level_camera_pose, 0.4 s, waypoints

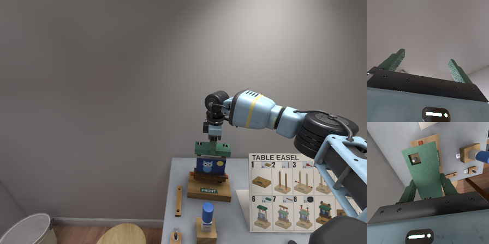R 124 402 539, 0 100 0, -12 0 -99, 58. L -481 -122 288, -4 4 100, -75 66 -5, 110. Base. Camera 655, 0 46 89, 100 0 0
R531601385500600500488500401058 L380470322496504600425566495110 B500500500

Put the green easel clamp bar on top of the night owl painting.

R531604384499600500489500401048 L380469322
